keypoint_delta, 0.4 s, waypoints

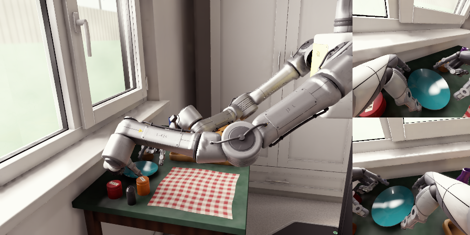R -128 452 950, -37 79 -49, -78 3 63, 66, tips 9 -5 133, 17 107 135, 7 47 80, -11 44 71. L -195 451 856, 35 79 51, 85 -3 -53, 66, tips 9 5 133, 16 -107 135, 7 -47 80, -11 -43 71. Base. Camera 1242, -1 29 96, 100 5 0

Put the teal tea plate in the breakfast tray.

R500519500495501505506500496t500506501i500494501m500500499r500500499 L500521500493500504505500497t500494501i500506501m500500499r500500499 B500500500
